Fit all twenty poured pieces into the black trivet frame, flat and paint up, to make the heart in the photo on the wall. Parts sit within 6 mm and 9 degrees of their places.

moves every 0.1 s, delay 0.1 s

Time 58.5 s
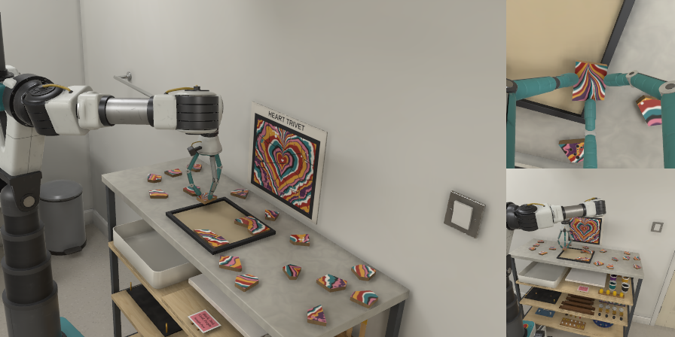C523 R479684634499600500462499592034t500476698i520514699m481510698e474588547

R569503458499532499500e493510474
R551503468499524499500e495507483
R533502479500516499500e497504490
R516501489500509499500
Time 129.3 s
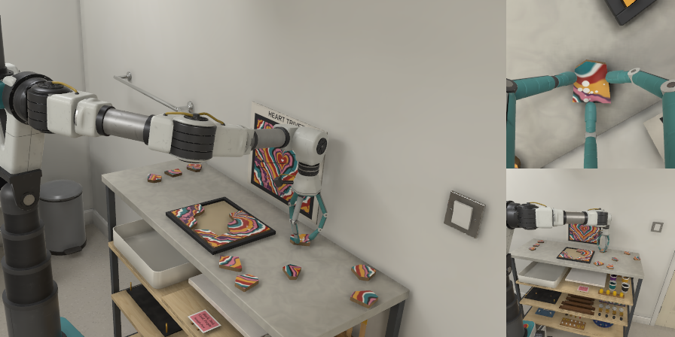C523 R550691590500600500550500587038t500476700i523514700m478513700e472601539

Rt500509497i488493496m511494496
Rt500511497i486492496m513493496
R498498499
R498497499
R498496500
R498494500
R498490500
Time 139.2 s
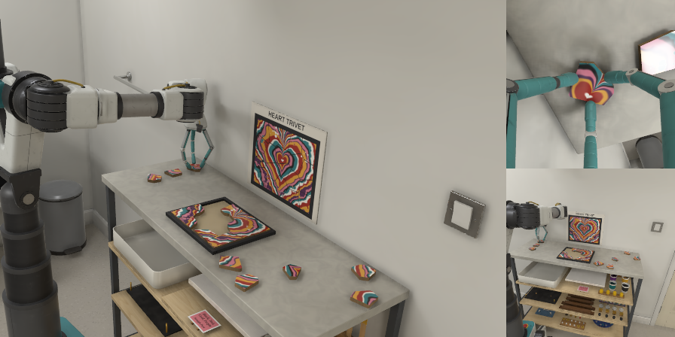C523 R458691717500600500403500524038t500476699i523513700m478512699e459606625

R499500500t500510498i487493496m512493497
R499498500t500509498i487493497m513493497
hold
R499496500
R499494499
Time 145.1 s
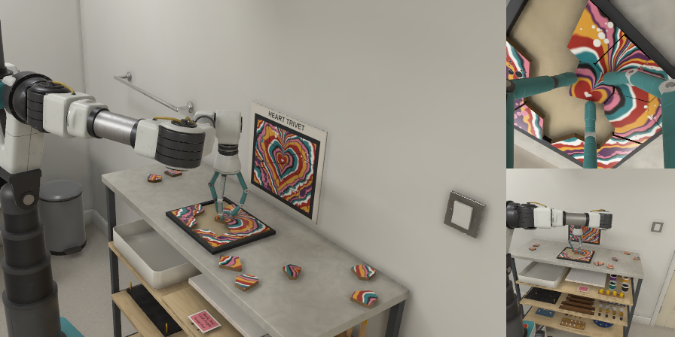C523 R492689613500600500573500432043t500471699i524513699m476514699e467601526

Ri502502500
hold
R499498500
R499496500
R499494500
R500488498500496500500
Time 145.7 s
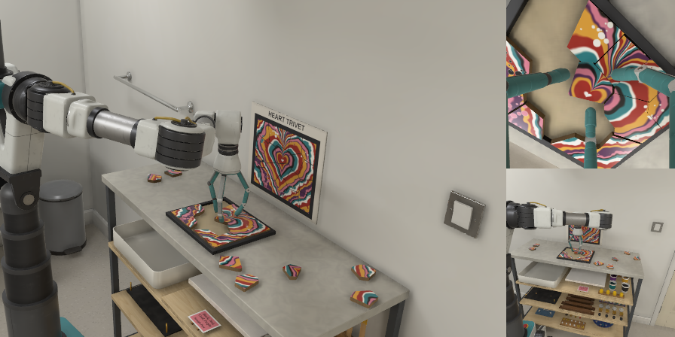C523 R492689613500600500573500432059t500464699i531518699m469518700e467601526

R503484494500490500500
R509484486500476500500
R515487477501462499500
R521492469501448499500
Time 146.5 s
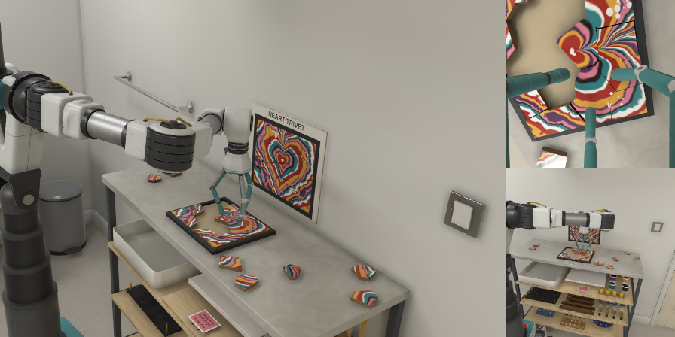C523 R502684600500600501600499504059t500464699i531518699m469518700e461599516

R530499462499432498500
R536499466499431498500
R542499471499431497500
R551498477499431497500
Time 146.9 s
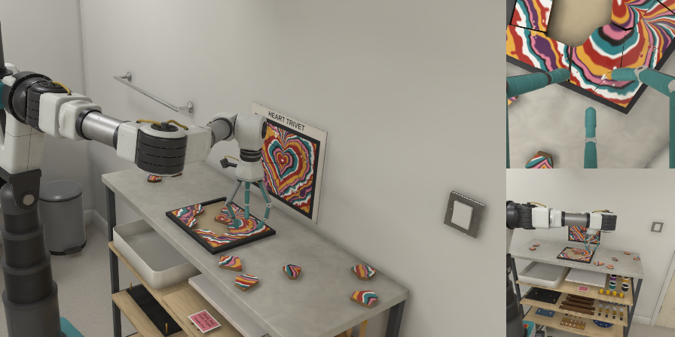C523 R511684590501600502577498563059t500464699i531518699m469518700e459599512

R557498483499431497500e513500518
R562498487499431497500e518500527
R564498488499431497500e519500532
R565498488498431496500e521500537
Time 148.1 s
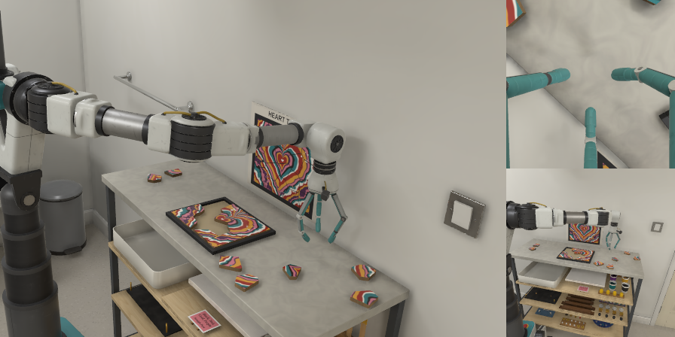C523 R560684577504600504415501553059t500464699i531518699m469518700e472600538

R498499500500499499500
R498499500
hold
B500499500
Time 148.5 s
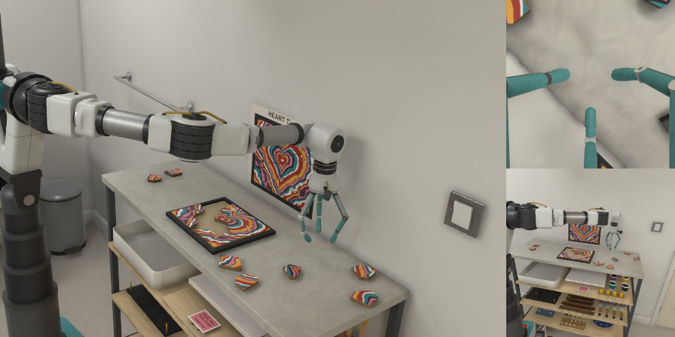C523 R561684577504600504414502551059t500464699i531518699m469518700e472600538

B499493500
B497482500
B495468500
B493457500
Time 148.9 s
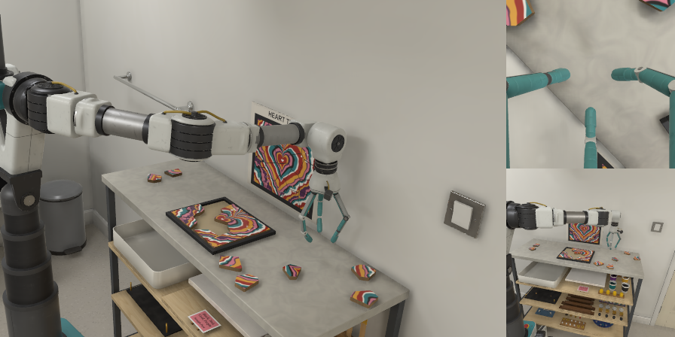C523 R562683576505600503414503551059t500464699i531518699m469518700e474600536

B492450500
B492448500
B493450500
B493457500
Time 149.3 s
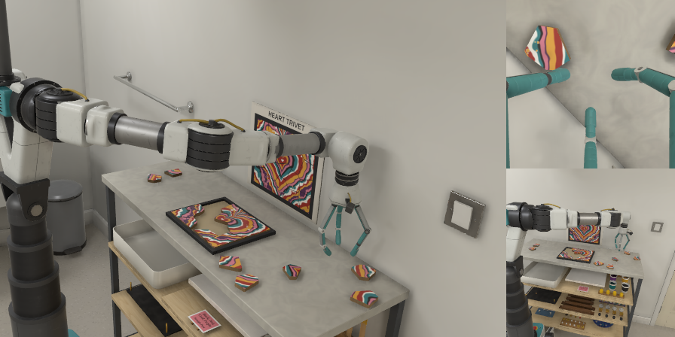C523 R577684556504600504414502551059t500464699i531518699m469518700e489601516

B494467499
B496479499
hold
hold
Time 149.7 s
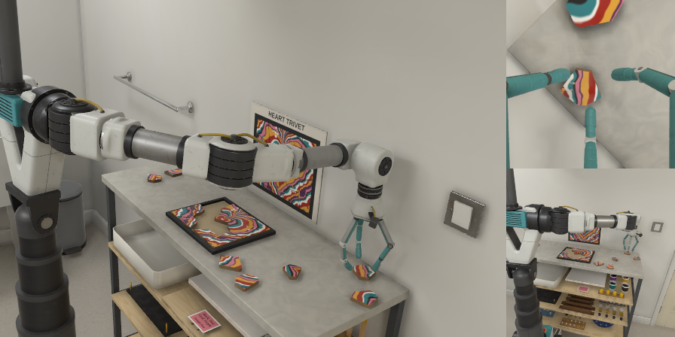C523 R585685545504600504414501552059t500464699i531518699m469518700e494600507

hold
hold
hold
hold
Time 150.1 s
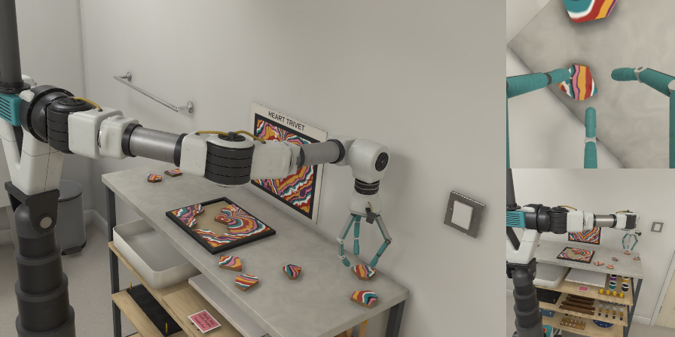C523 R583683547505600503414503551059t500464699i531518699m469518700e494600507

hold
hold
hold
hold
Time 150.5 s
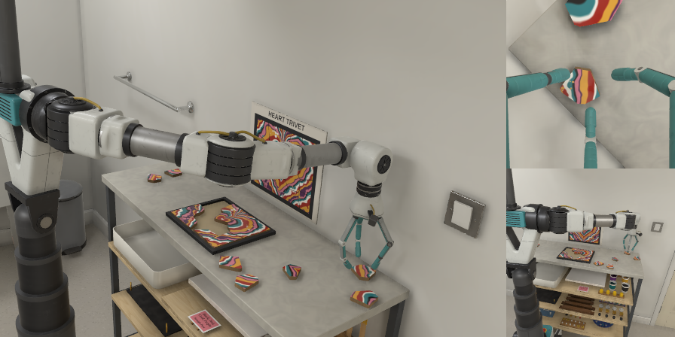C523 R584684546504600504414502551059t500464699i531518699m469518700e495600507

R499499502
R501500504
R504502508
R506503511
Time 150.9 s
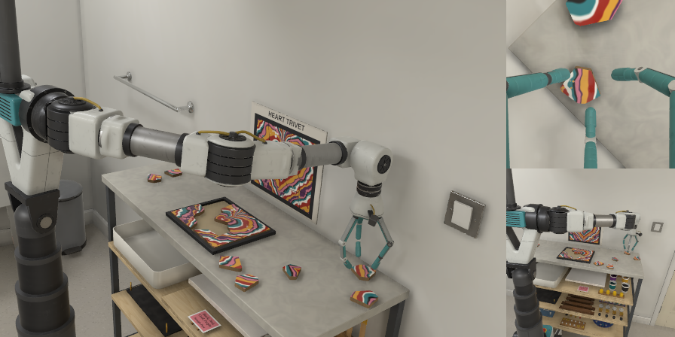C523 R584684547505600504414502551059t500464699i531518699m469518700e495600508

R506502512
R505501510499500500500
R502500506
hold
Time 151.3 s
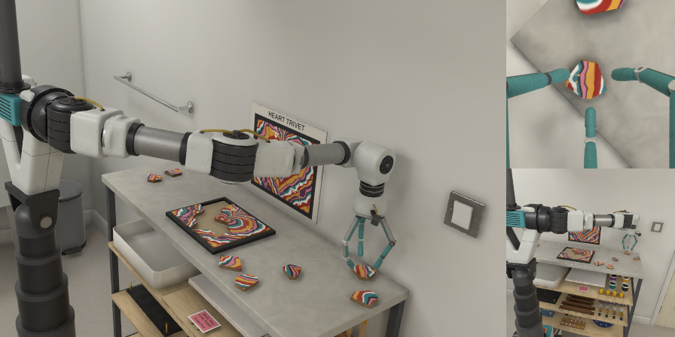C523 R587685550504600504414502551059t500464699i531518699m469518700e497601514

hold
hold
R499501501
R500504502
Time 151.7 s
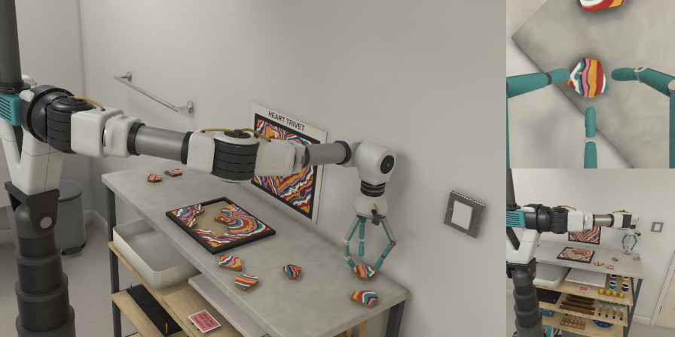C523 R587686550504600503414502551059t500464699i531518699m469518700e497602515

R501508502
R501511501
R499512501
R499511501
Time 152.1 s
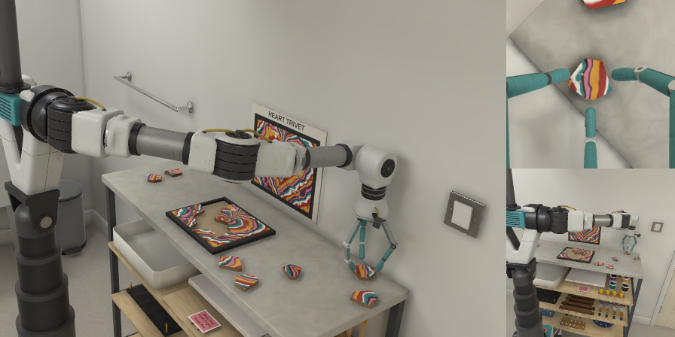C523 R588689551504600503414502551059t500464699i531518699m469518700e498603518

R498508500
R497505500
R497502499
hold
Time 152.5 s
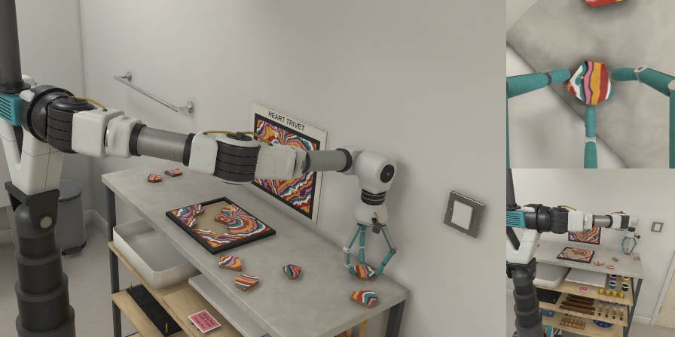C523 R589692551504600503414502551059t500464699i531518699m469518700e498604519

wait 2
R496498499t500502500i499499500m503499500
R495498498500500501500t500508500i494496500m507496500
R493497496499499502500t500512500i491494500m510494500
R491497496498499503500t500512500i491494500m510494500
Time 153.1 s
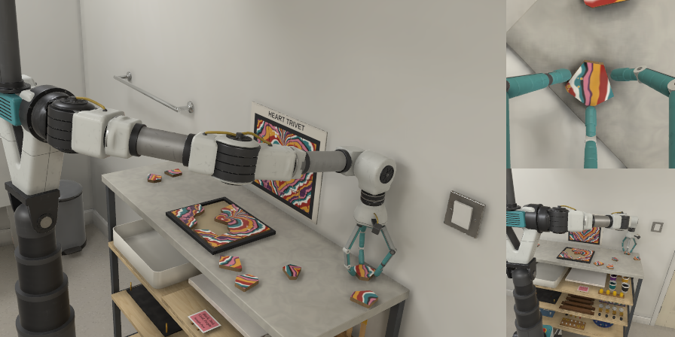C523 R588692551504600503414502551053t500467699i529517699m472516700e498604519

R491498496t500501500i498499500m504498499
R491500496498500503500t500502498i494497498m507496497
Rt500504498i493496498m508496497
Rt500506498i492496498m509495497
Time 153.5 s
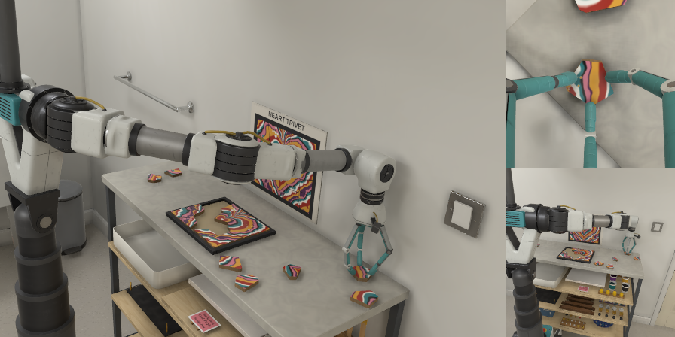C523 R586691550501600501414501551041t500473699i524514699m477513699e498604519

R496498498i493496498m510495497
R497497499
R497496499
R497495500
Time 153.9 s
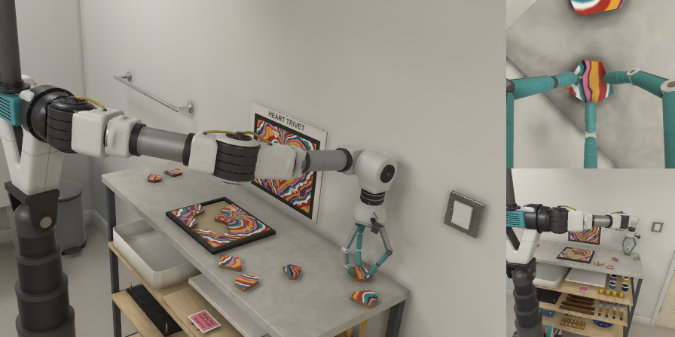C523 R586692549500600501414500551040t500473698i523513698m477513699e498604519

R497492500
R497488500
R495482500500501500500
R490477501500503500500
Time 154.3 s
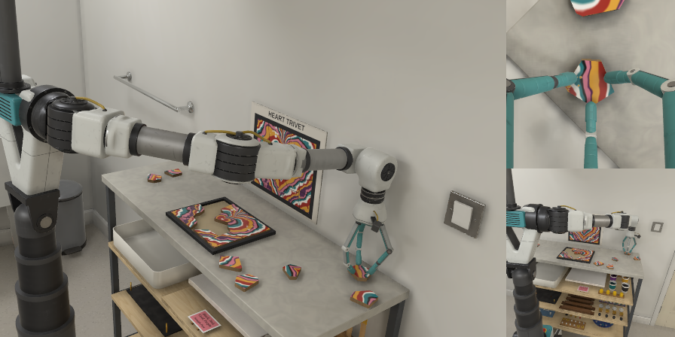C523 R586690549500600501414500551040t500474698i523513698m478513699e498604519

R473479504500510500500
R454484508500517500500e487491453
R433491512500525500500e480492440
R417495515500531500500e475493438
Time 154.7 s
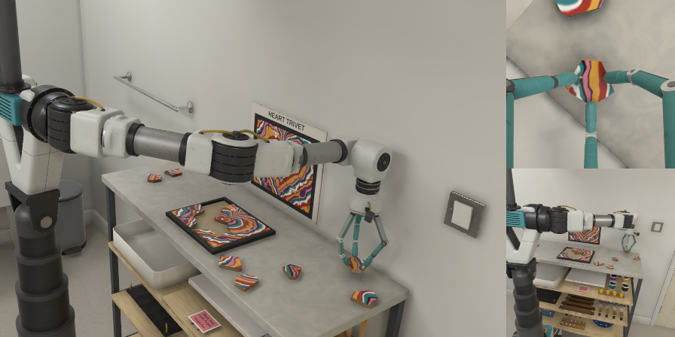C523 R578684551501600500420500560040t500474698i523513698m478513699e494600505

R405498517501536501500
R399498519501539501500
R396499519501540501500
R396499520501541502500
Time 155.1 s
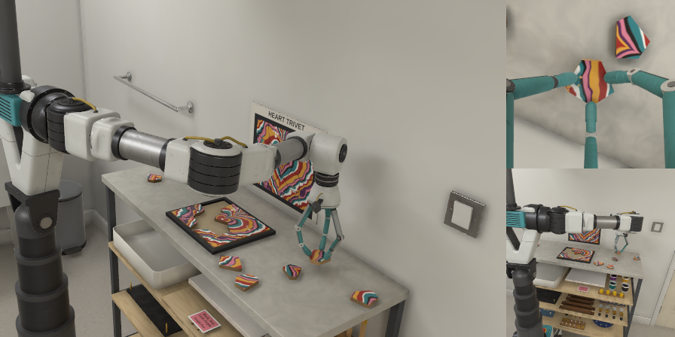C523 R554683555502600500444501583040t500474698i523513698m478513699e487599490

R399499522501541502500
R403499524501541502500
R414499533500540502500
R427499542500540502500
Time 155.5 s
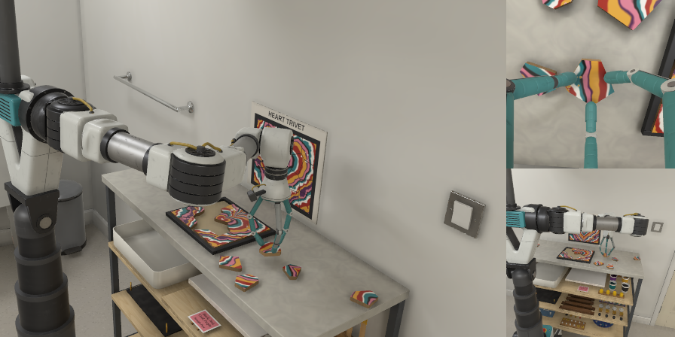C523 R519683563502600501490500600040t500474698i523513698m478514699e480599480

R439500552500540502500
R447501557501541501500e525501539
R452502556501539501500e525502544
R456503553501536501500
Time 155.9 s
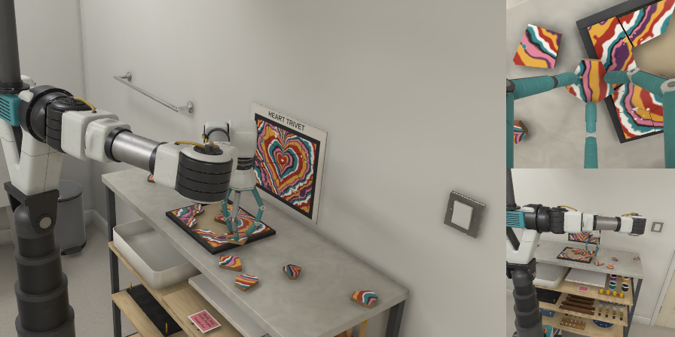C523 R501684577501600500528500596040t500474698i523513698m478514699e485600487

R465503542501528501500
R476503529500520500500
R486501515500511500500
hold
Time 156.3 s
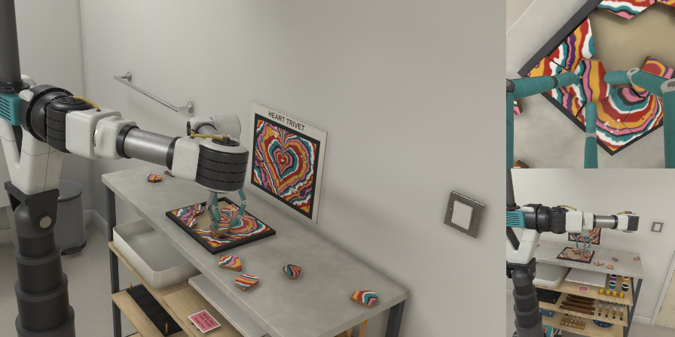C523 R490685592500600500558500581040t500474698i523513698m478514699e492601501

R497499502501502500500
hold
hold
hold
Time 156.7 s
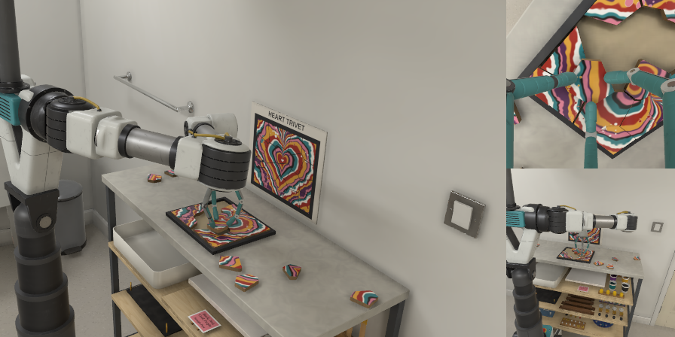C523 R489685593500600501562499578040t500474698i523513698m478514699e493601502

hold
hold
hold
R499499499
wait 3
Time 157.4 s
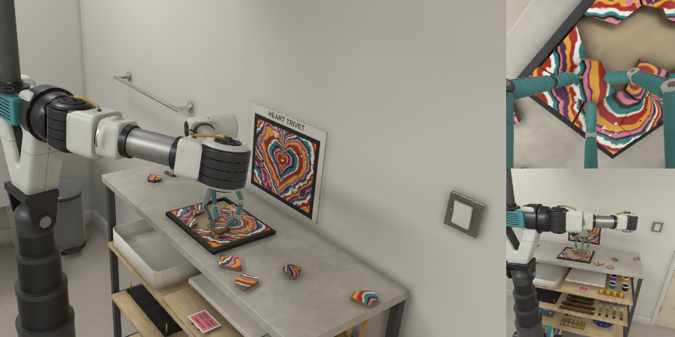C523 R489685593500600501562499578040t500474698i523513698m478514699e493601502

hold
R499499501500502500500
R500499502500505500500
R501500503500507500500
R501500503500507500500
R500501502500506500500
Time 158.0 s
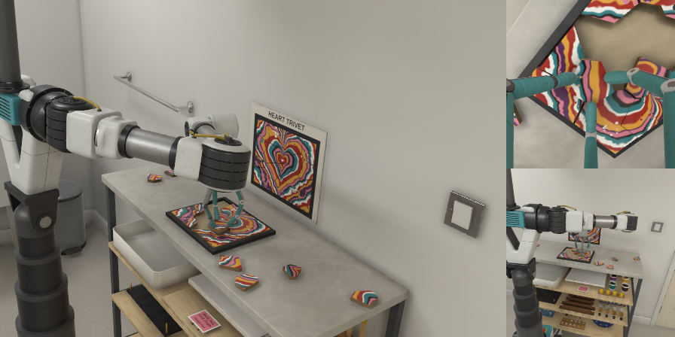C523 R489685594500600501565499576040t500474698i523513698m478514699e493602502

R499502501
R499503501
R499504500
R499505500
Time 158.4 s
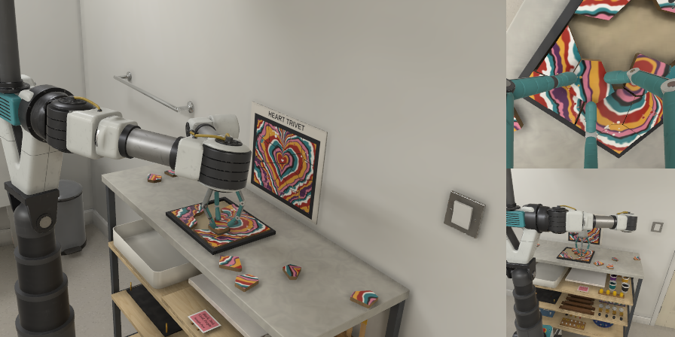C523 R490686594500600501569499572040t500474698i523513698m478514699e493602503

R499505500
R499505499
R499504498
hold
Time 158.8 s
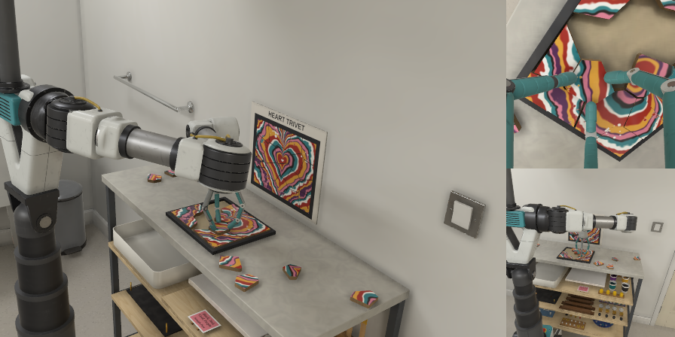C523 R490689594500600501569499572040t500474698i523513698m478514699e493603503

R499500498
hold
hold
hold
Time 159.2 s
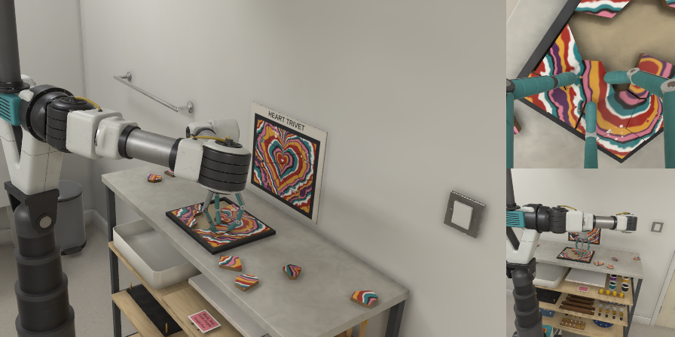C523 R490689593500600501569499572040t500474698i523513698m478514699e493603502

Rt500505499m508495498
Rt500501500i498499500m503498499
Rt500494501i505503501m495502501
Rt500491501i508505501m491504501
Rt500491501i508505501m491505501
Rt500496500
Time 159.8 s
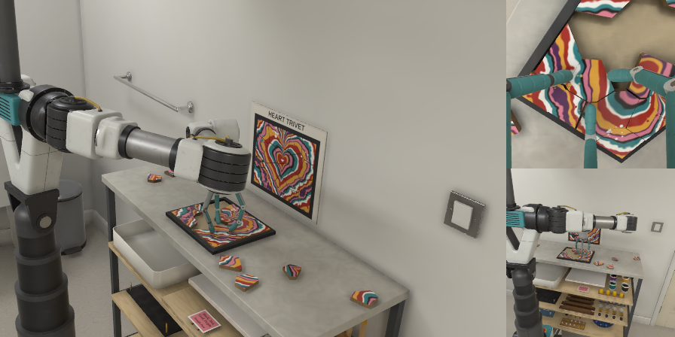C523 R490689593500600501569499572056t500465700i530517699m470517700e493603502

Ri501501500
hold
R499498500
R499497500
R499495498
R500491494
R502489484500498500500
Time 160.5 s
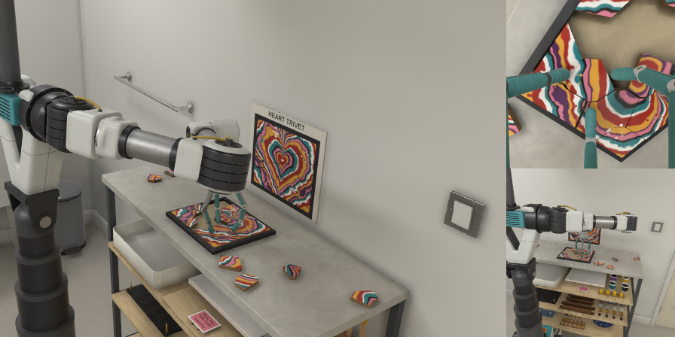C523 R490689593500600501569499572059t500464699i531518700m469518700e493603502

R506489465500496500500
R509492447500494500500
R512495431499492500500
R513497424499491500500
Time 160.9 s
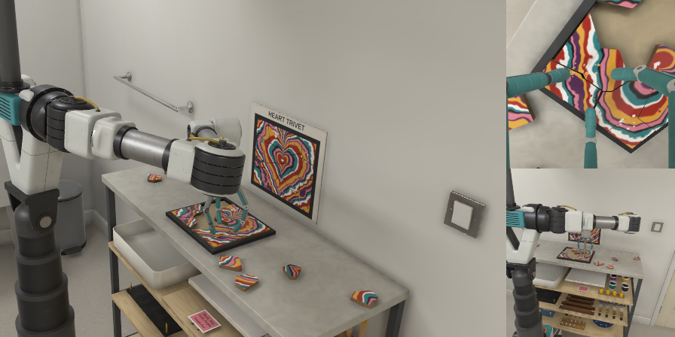C523 R492686585500600501567499575059t500464699i531518700m469518700e488601493

R514498424499491500500
R512498433499492500500
R508499451499494500500
R504499470
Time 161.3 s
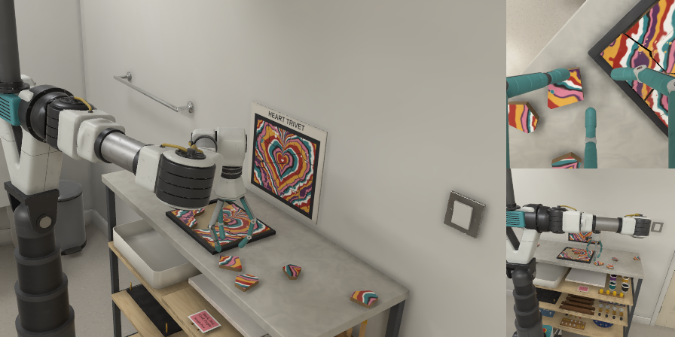C523 R497685561500600501559500581059t500464699i531518700m469518700e474598473

R502499486
hold
hold
hold
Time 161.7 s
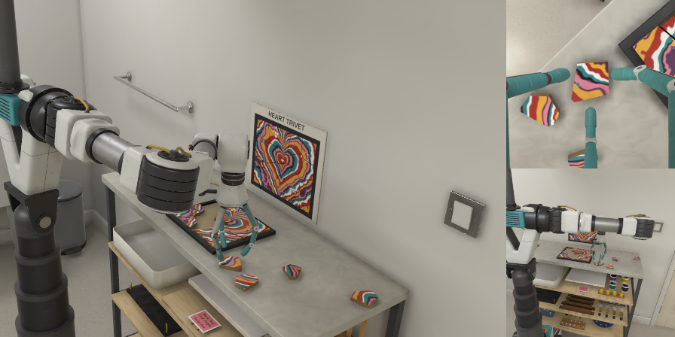C523 R498686554500600500557500582059t500464699i531518700m469518700e469597468

hold
R499501501
R500504502
R501509502
R501512502
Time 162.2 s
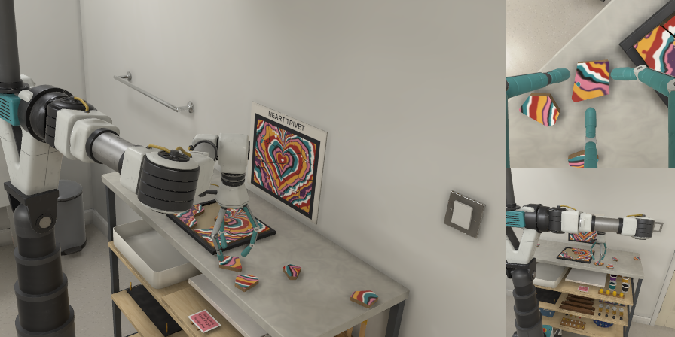C523 R498686554500600500557500582059t500464699i531518700m469518700e469597468

R500513501
R499511500
R499508500
R499505500
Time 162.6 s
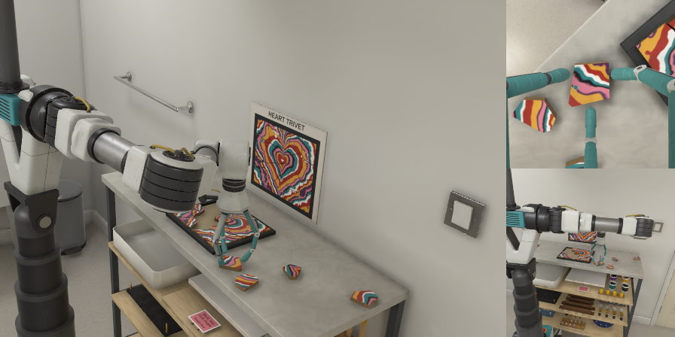C523 R499691554500600500557500582059t500464699i531518700m469518700e471598469

R499503500
hold
hold
hold
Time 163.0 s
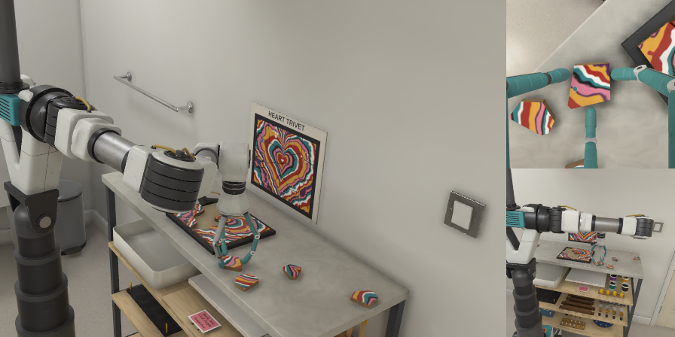C523 R499692554500600500557500582059t500464699i531518700m469518700e471598470

Rt500503500i498499500m503498500
Rt500508500i493496500m507496500
Rt500512500i490494500m511494500
Rt500512500i489494500m511494500
Rt500502499i496497498m504497498
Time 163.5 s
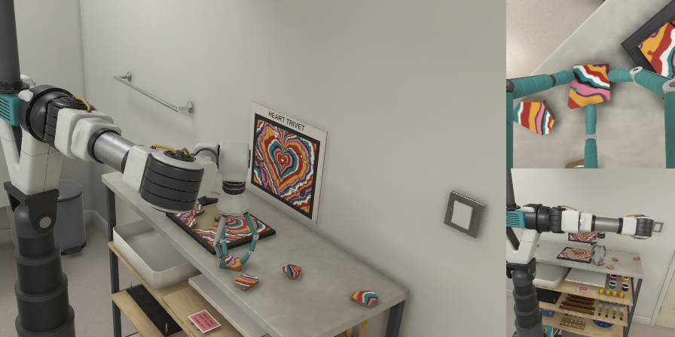C523 R499692554500600500557500582045t500472700i526515700m475515700e471598470

Rt500507498i490494497m510494497
Rt500509497i488492496m512493496
R498499500t500511498i486492497m513492497
R498498500
R498497500
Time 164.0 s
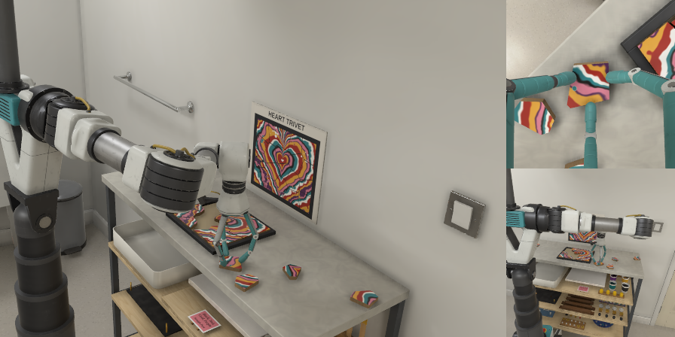C523 R499692554500600500557500582042t500473699i524515699m476514699e471598469

R499496500
R499493500
R499489500e497502496
R498482502e497501496
